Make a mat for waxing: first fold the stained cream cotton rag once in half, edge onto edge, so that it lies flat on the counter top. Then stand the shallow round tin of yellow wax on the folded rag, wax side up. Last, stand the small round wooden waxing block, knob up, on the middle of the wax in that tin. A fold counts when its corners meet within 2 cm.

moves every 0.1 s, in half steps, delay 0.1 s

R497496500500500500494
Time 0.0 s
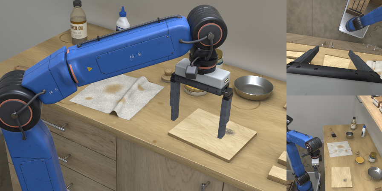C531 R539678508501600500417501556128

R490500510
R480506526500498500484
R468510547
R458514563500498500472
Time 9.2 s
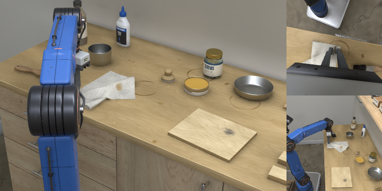C531 R442716609500600500415500553022

R531442500500518500507
R551456502500536500500
R566476505500550500512
R578486503500558500500
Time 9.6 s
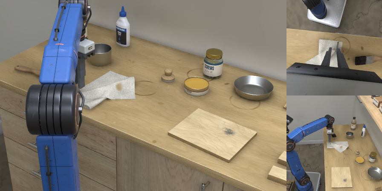C531 R448705609500600500423500564022

R583490504500558497517
R585492505500558497500
R585494505500558497505
R583498504500558497500
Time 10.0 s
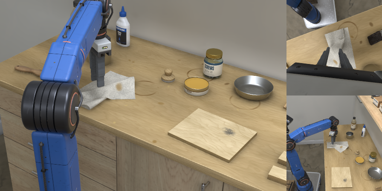C531 R466704610499600500457500590039

R581502504500554497500
R578508503499538498500
R571514504499518498500
R555516504
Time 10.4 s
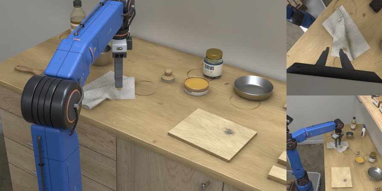C531 R484704611499600500493500600044

R535512502
R517506499
R504500499
hold
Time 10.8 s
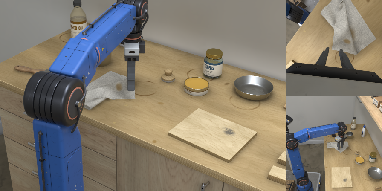C531 R493708612499600500495500600044

hold
R496506498502500499495
R495522497
R492534494500500500487
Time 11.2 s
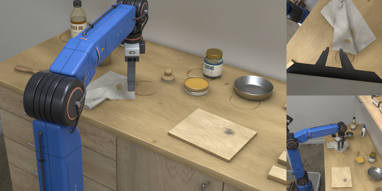C531 R493709612500600500495500600044

R491540492
R492536494500500500484
R493528495
R495518497
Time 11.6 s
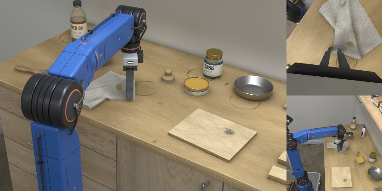C531 R491717611500600500495500600028

R496508498
hold
hold
R498504501498500501491
